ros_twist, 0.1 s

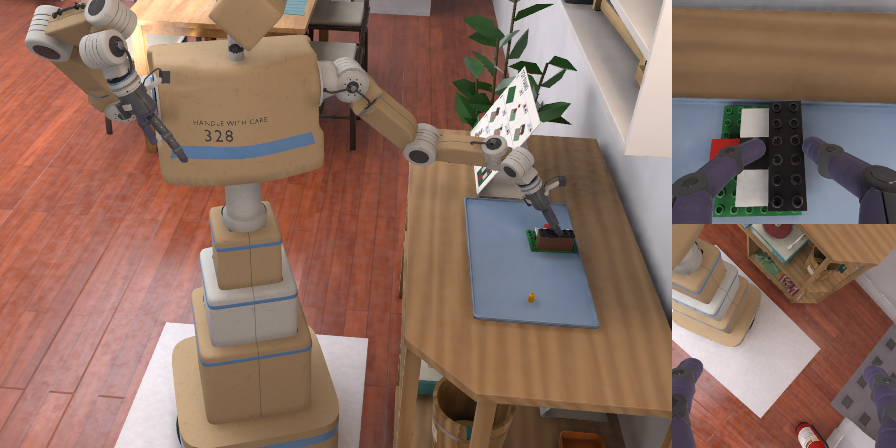R 370 -194 1287, 2 40 -92, 92 36 18, 126, tips 0 -74 146, 0 74 147. L 258 830 864, 18 55 -81, 96 -28 3, 29, tips 0 23 146, 0 -23 147. Base. Camera 1797 -216 2058, -80 21 -57, 25 97 2

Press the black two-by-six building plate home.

right_twist: {linear: {x: 0.000, y: 0.000, z: 0.000}, angular: {x: 0.00, y: 0.00, z: 0.00}}
right_gripper: {position: 0.126}
right_thumb: {thumb_x: 0.000, thumb_y: 0.000, thumb_z: 0.000}
right_index: {index_x: 0.000, index_y: 0.000, index_z: 0.000}
left_twist: {linear: {x: 0.003, y: 0.000, z: 0.016}, angular: {x: 0.00, y: 0.00, z: 0.00}}
left_gripper: {position: 0.029}
left_thumb: {thumb_x: 0.000, thumb_y: 0.000, thumb_z: 0.000}
left_index: {index_x: 0.000, index_y: 0.000, index_z: 0.000}
cmd_vel: {linear: {x: 0.000, y: 0.000}, angular: {z: 0.00}}
